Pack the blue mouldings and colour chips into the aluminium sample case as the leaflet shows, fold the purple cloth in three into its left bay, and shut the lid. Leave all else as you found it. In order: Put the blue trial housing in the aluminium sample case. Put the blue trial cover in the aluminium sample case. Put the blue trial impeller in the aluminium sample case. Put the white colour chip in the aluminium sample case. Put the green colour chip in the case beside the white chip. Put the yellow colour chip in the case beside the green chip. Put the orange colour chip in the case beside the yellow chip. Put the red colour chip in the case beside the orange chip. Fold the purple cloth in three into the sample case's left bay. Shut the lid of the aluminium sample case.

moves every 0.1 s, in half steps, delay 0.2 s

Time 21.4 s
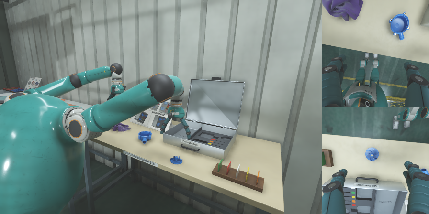C514 R518583461500600500410500543126t500425646i512574647m488574647e498514390 L432562509500600501591500458126t500575645i512426647m488426647e362523526

hold
B504500502
B514499506
B527499511
B540499516
B551498520
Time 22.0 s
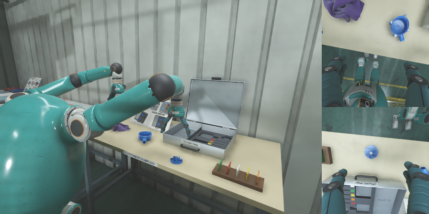C514 R520582468501600501409500541126t500425646i512574647m488574647e501514397 L433562514500600501591500459126t500575645i512426647m488426647e363523531

B558498523
B561498525
B560498525
B556499523
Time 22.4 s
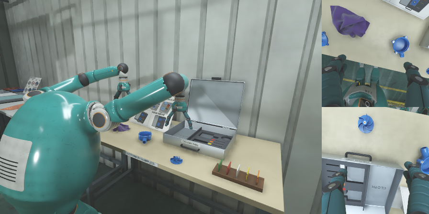C514 R528583501500600500406500535126t500425646i512574647m488574647e513514428 L438562542500600501594500466126t500575645i512426647m488426647e366523552

B549499521
B540499517
B528499512
B515499506
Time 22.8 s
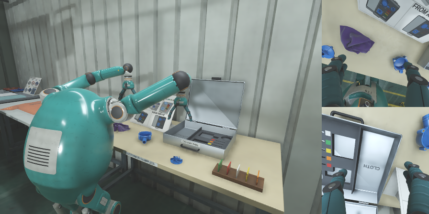C514 R532583531500600500404500529126t500425646i512574647m488574647e522514457 L440563567500600500596500472126t500575645i512426647m488426647e368523572

hold
hold
hold
hold
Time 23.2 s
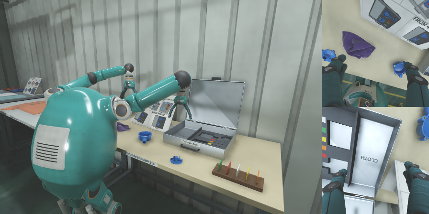C514 R532583536500600500404500528126t500425646i512574647m488574647e524514462 L440562570500600501596500473126t500575645i512426647m488426647e368523575

hold
hold
hold
hold
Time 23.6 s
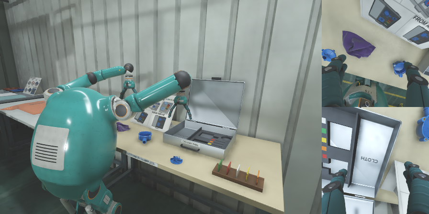C514 R533583536500600500404500528126t500425646i512574647m488574647e524514462 L440563570500600501596500473126t500575645i512426647m488426647e368523575

hold
hold
R462506494498494500500t500505500i500495500m500495500
R421510489494488500500
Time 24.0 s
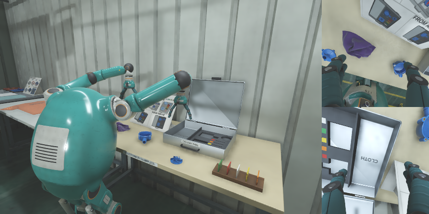C514 R532583536500600500404500528126t500425646i512574647m488574647e524514462 L440563570500600501596500473126t500575645i512426647m488426647e368523575

R405510486492486500500
R407510485492486502500t500504500i500496500m500496500
R407512485494486502500t500501500i500500499m500500499
R409512485494486502500t500508503i500493502m500493502
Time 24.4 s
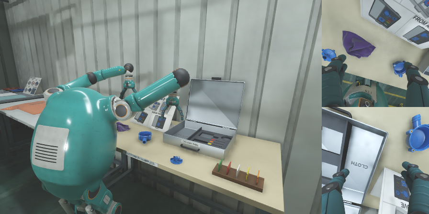C514 R514585533500600495402501518120t500431646i512568647m488568647e521510463 L440562570500600501596500473126t500575645i512426647m488426647e368523575

R407510485494486502500t500501500i500499500m500499500
R407512487494484502500t500507501i500494501m500494501
R409512487492484502500t500515502i500488502m500488502e470468540
R409512487492486502500t500501500i500499500m500499500e480484543
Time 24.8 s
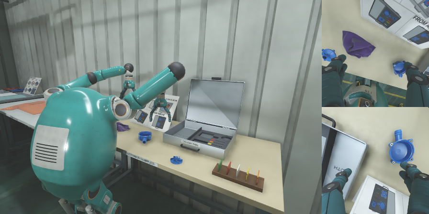C514 R493588530501600491400501506111t500435647i512564648m488564648e515502469 L440562570500600501596500473126t500575645i512426647m488426647e368523575

R409512487494486502500t500494498i500505499m500505499e489496545
R415510487494488502500i500508498m500508498e491502547
R447506491496492502500e496504528
Re500504508
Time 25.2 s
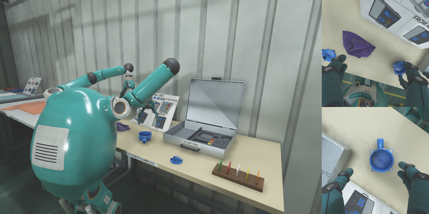C514 R473591526502599485400501496111t500435646i512564647m488564647e510499480 L440562570500600501596500473126t500575645i512426647m488426647e368523575

hold
hold
hold
hold
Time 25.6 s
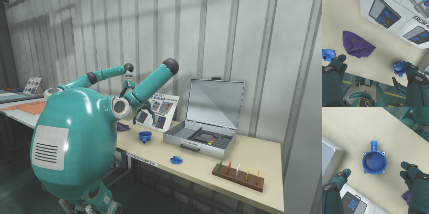C514 R471591526501599485400500494115t500434646i512565647m488565647e510499481 L440562570500600501596500473126t500575645i512426647m488426647e368523575

R502534498500502500500e513518513
R506568496500504500500e520532527
R508574496e518536531
R506566498500502500500e514530527
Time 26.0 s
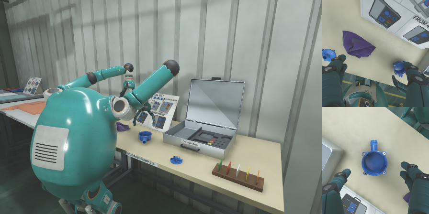C514 R472599525501599485400500496115t500434646i512566647m488566647e512503485 L440562570500600501596500473126t500575645i512426647m488426647e368523575

R502558498e511530525
R500548498e511528521
R500526500
R500508500
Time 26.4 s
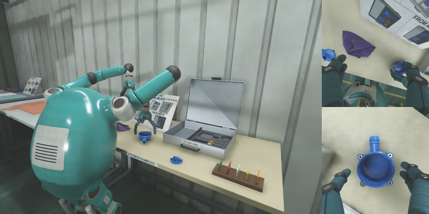C514 R473612525501599484400500497115t500434646i512566647m488566647e515510491 L440563570500600501596500473126t500575645i512426647m488426647e368523575

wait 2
Rt500505500i500496500m500496500
Rt500506500
R500498500i500496500m500496500
Ri500496500m500496500
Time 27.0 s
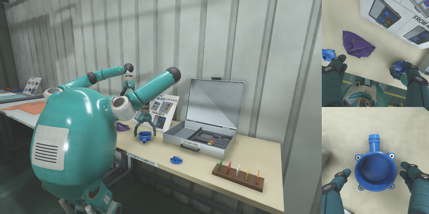C514 R473613525501599485400500497108t500437646i512563647m488563647e515510491 L440563570500600501596500473126t500575645i512426647m488426647e368523575

Rt500501500i500496500m500496500
Rt500501500i500496500m500496500
Rt500502500i500496500m500496500
Rt500503500i500495500m500495500
Rt500503500i500495500m500495500
Rt500503500i500495500m500495500
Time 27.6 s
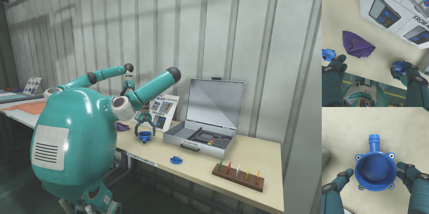C514 R473612525501599485400500497095t500442646i512554647m488554647e515510491 L440562570500600501596500473126t500575645i512426647m488426647e368523575

Rt500503500i500495500m500495500
Rt500503500i500495500m500495500
Rt500504500i500495500m500495500
Rt500504500i500495500m500495500
Rt500499500i500501500m500499500
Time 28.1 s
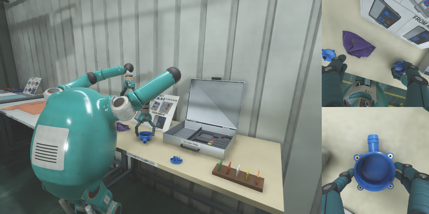C514 R473612525501599485400500497086t500446646i512549647m488548647e515510491 L440562570500600501596500473126t500575645i512426647m488426647e368523575

Rt500508500i500494500m500494500
Rt500518500i500487500m500488500
R500498500t500526499i500481499m500482499
R500494500t500524499
R500476500t500526498i500479498m500480498
R500452500
R500426502
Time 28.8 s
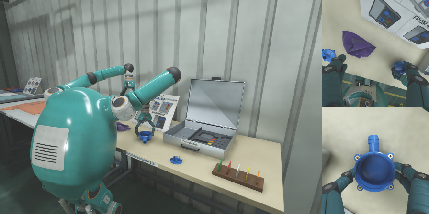C514 R473611525501599484400500497082t500448646i512548647m488547647e515510490 L440563570500600501596500473126t500575645i512426647m488426647e368523575

R506412502500498500500
R526424502500494500500
R550446505500488500500e527522452
R577474508500480500500
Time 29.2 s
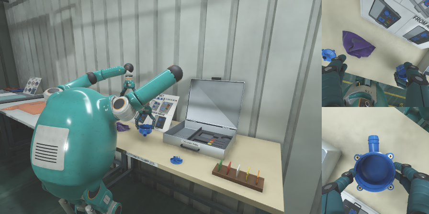C514 R474595525501599485400500496082t500448646i512548646m488546646e518508479 L440562570500600501596500473126t500575645i512426647m488426647e368523575

R597492510498476500500
R603500510498474500500
R603500510500474498500
R603500510500474498500
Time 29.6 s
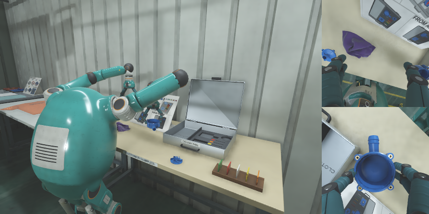C514 R492590527502599485402499481082t500448646i512548646m488546646e524516470 L440563570500600501596500473126t500575645i512426647m488426647e368523575

R605502510500474498500
R605502510500472498500
R603500510500472498500
R603500510500474498500
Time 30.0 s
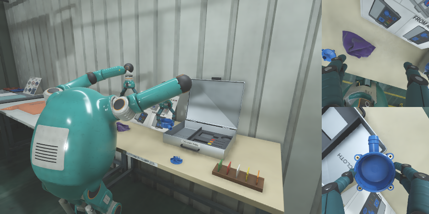C514 R514590529505599486408499462082t500448646i512547646m488546646e526520465 L440562570500600501596500473126t500575645i512426647m488426647e368523575

R603502510502474498500
R605502510502472498500e501504510
R603500512500472498500e499500518
R603500510500474498500e496494528
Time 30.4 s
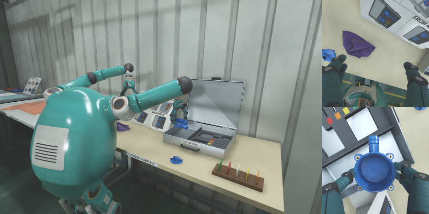C514 R537590531508599487417499444082t500448646i512547646m488546646e527521465 L440562570500600501596500473126t500575645i512426647m488426647e368523575

R603498510500474498500e492490535
R603500512502474498500
R601502512502474498500
R593508511500476498500
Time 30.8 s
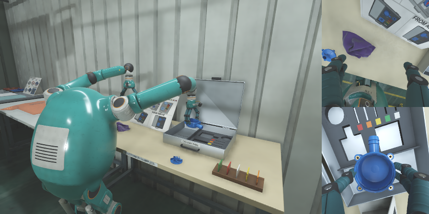C514 R560590533510599489430499428082t500448646i512547646m488546646e525520473 L440563570500600501596500473126t500575645i512426647m488426647e368523575

R579520509500478498500
R552542507502486498500
R528556504502492498500
R510538501
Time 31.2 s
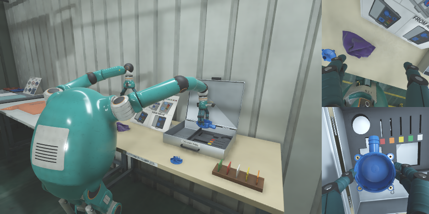C514 R579593535512599491443499418082t500448646i512547646m488546646e524524486 L440562570500600501596500473126t500575645i512426647m488426647e368523575

R502512502
R500500500
hold
R500502500
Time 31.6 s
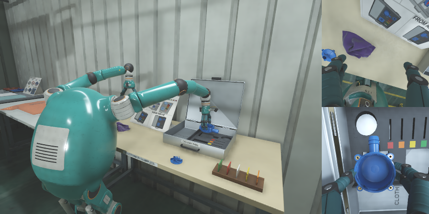C514 R581600536513599492445500416082t500448646i512547646m488546646e524526487 L440562570500600501596500473126t500575645i512426647m488426647e368523575

R498508500498500498500
R498516498498498496500
R498520498498498496500
R500520496498498494500
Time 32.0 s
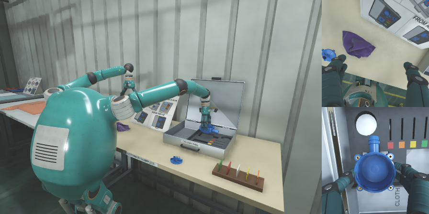C514 R581602536514599491446500416082t500448646i512547646m488546646e524526487 L440562570500600501596500473126t500575645i512426647m488426647e368523575

R498520496498498494500
R498518498500500496500
R500512498500500498500
R500508500
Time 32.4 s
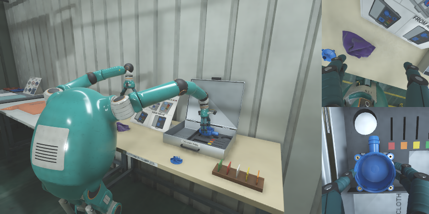C514 R581606535518598490446501416082t500448646i512547646m488546646e524526487 L440562570500600501596500473126t500575645i512426647m488426647e368523575

R500510500
R500514500
R500518500
R500518500
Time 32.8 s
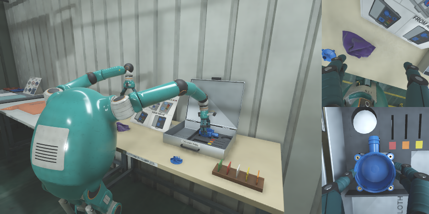C514 R581609535518598490447501415082t500448646i512547646m488546646e524527488 L440562570500600501596500473126t500575645i512426647m488426647e368523575

hold
hold
hold
Rt500519499i500485499m500486499 L462516500500508500500t500496500i500504500m500504500e457492513
Rt500506500i500495500m500495500 L422530501500516500500t500488500i500512500m500512500e417498525
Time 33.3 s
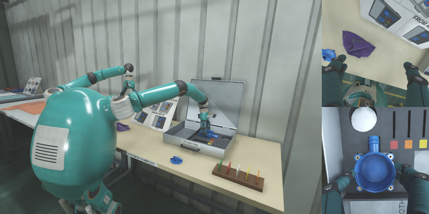C514 R581611535518598490447501415082t500448646i512547646m488546646e524528488 L440562570500600501596500473126t500575645i512426647m488426647e368523575

R498498500t500499500i500501500m500501500 L406536503500518500500t500488500i500512500m500512500e405514528
R498494502t500498500i500502500m500502500 L408536503500518500500t500490500i500511500m500511500
R500478500t500497500i500503500m500503500 L410538501498518500500t500493500i500511500m500511500
R498454498t500497500i500504500m500504500 L410536501498516500500t500494500i500511500m500511500
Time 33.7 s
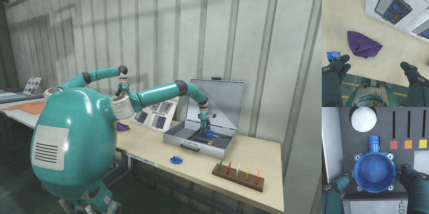C514 R581611535518598490447501415085t500446645i512549646m488547646e524528488 L424569570500600501593500462109t500564646i512438647m488438647e349525581

R484436499t500495500i500507500m500508500 L408536501500516502500t500494500i500511500m500511500
R468432498500500502500t500498500e504472460 L410536501500518502500t500494500i500511500m500511500
R440450498502500504500i500503500e509478441 L410536501498518500500t500493500i500511500m500511500
R416472495502500506500t500501500i500501500e512490433 L410536501498518500500t500492500i500511500m500511500
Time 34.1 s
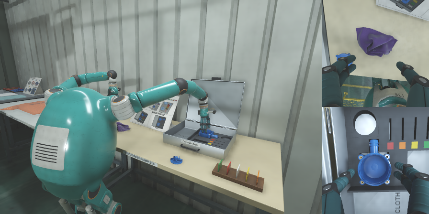C514 R579600535518598490447501415095t500442646i512554647m488553647e524522482 L404577570500600501587500450089t500556646i512450647m488450647e328531582

R401482494502500506500t500501500 L410536501500518502500t500491500i500505500m500505500
R397486494502500506500 L410536501500518502500t500491500i500505500m500505500
R397488494502500508500 L410536501500518502500t500491500i500504500m500504500e405508459
R397486494502500508500 L410536501500518500500t500492500e407506449
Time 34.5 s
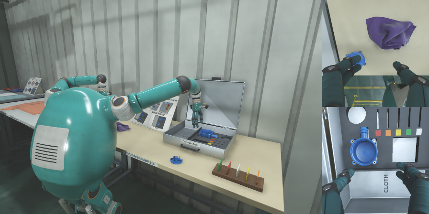C514 R560594534515599492447502415096t500443646i512556647m488556647e527522468 L384585571500600501579500439069t500547646i512460647m488460647e307536576

R397486494502500508500 L410536501498518500500t500498499i500505499m500505499e409512443
R397486494502500508500 L416534501498516500500t500487498i500512498m500512498
R397488494502500508500 L448522501500510502500t500496499i500503499m500503499
R397486494502500508500 L484504501t500499500i500497500m500497500
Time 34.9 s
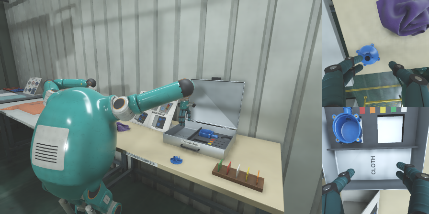C514 R537591532511599495447501415096t500443646i512556647m488556647e528525460 L364593571500600500570499429057t500539646i512465646m488465646e287537564

R399488494502502508500 Li500494501m500494501
R398486496502502508500
R398486496502500508500
R397486494502498508500 L498500500
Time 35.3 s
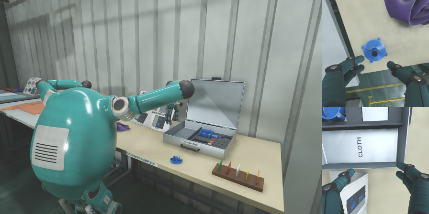C514 R515588531506600497446501416096t500443646i512556647m488556647e528524460 L360595571500600500568500426053t500536645i512466646m488466646e286537563

R397486494502500508500
R405488493502500508500
R442492495
R482498499
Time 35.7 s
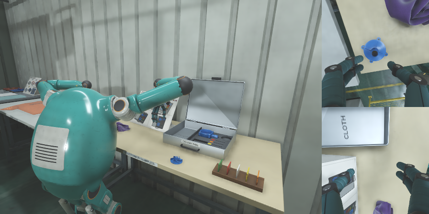C514 R492585530502600500446501416096t500443646i512556647m488556647e525518465 L360595571500600500568500427054t500536645i512465647m488465647e285537563

hold
hold
R500500500 L500532504
L500562506
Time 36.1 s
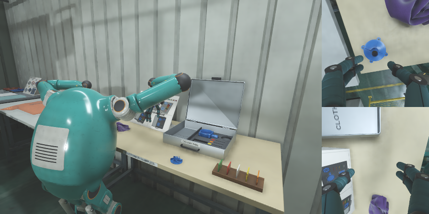C514 R487584529500600500447500415096t500443646i512556647m488556647e525517465 L360595571500600500568500427054t500536645i512465647m488465647e285537563

L500568504
L500558502
L500550500
L500542500
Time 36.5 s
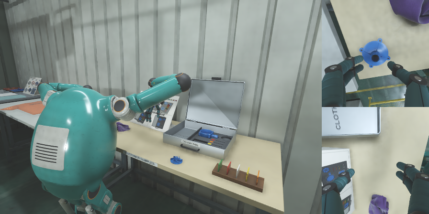C514 R487584529500600500447500415096t500443646i512556647m488556647e525517465 L360606572500600500568500427054t500536645i512465647m488465647e286544564

L500526500
hold
hold
hold
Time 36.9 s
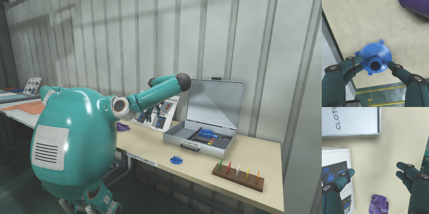C514 R487584529500600500447500415096t500443646i512556647m488556647e525517465 L360614572500600500568500427054t500536645i512465647m488465647e286547564

Lt500492500i500508500m500508500
Lt500488500i500512500m500512500
Lt500488500i500512500m500512500
Lt500488500i500512500m500512500
Lt500489500i500512500m500512500
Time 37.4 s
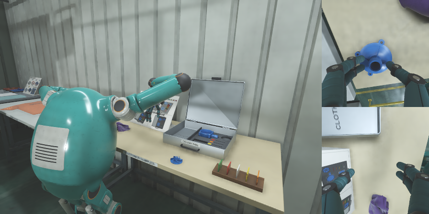C514 R487584529500600500447500415096t500443646i512556647m488556647e525517465 L360614572500600500568500427039t500528645i512473647m488473647e286547564

Lt500495499i500504499m500504499
Lt500489496i500508497m500509497
Lt500481491i500513494m500515494
Lt500480491i500514495m500516494
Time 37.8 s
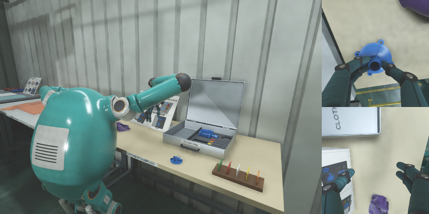C514 R487584529500600500447500415096t500443646i512556647m488556647e525517465 L360614572500600500568500427023t500521646i512481647m488480647e286547564

L500498500t500480492i500515495m500517494
Lt500481492
L500498500
L500490500
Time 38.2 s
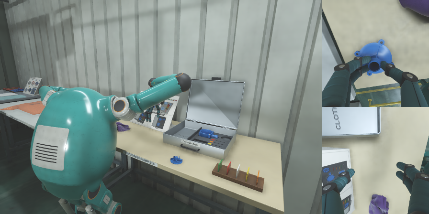C514 R487584529500600500447500415096t500443646i512556647m488556647e525517465 L360614572500600500568500427019t500518644i512483646m488481646e286546564

L500474500
L500456500
L502436500e500464496
L502424500
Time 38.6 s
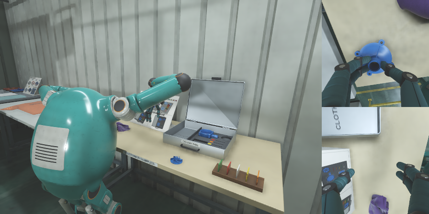C514 R487584529500600500447500415096t500443646i512556647m488556647e525517465 L360610572500600500568500427019t500518644i512483646m488481646e286544564

L500420500
L500438500
L500470500
hold
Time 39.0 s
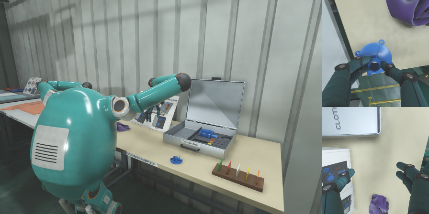C514 R487584529500600500447500415096t500443646i512556647m488556647e525517465 L360593572500600500568500427019t500518644i512483646m488481646e286536563

hold
B500500499
B500498493
B500494481
B499490468
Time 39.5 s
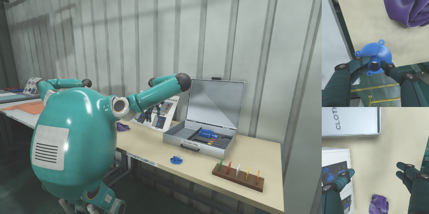C514 R487584529500600500446500416096t500443646i512556647m488556647e525517464 L360592572500600500568500426019t500518644i512483646m488481646e287536563

B499487455
B499484445
B499482437
B499480431
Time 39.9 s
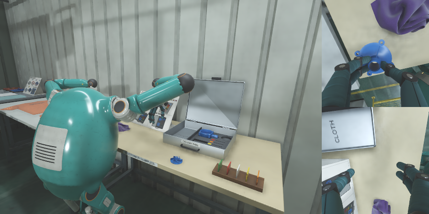C514 R497584517500600500437500422096t500443646i512556647m488556647e528517445 L376592573500600500559500419019t500518644i512483646m488481646e305536574

B498479427
B498478426
B498479428
B499481433
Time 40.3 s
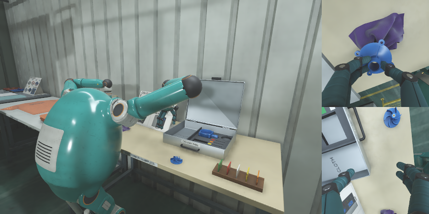C514 R513584490500600500422500437096t500443646i512556647m488556647e528517412 L406592571500600500541500409019t500518644i512483646m488481646e338536587

B499483439
B499485449
B499488459
B500492472
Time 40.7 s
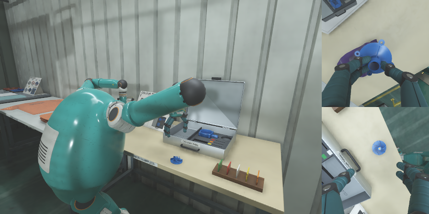C514 R522584462500600500411500454096t500443646i512556647m488556647e522517385 L433592562500600500522500402019t500518644i512483646m488481646e368536592

B500496485
B501498493
Lm500517493 B502497488
B504494475
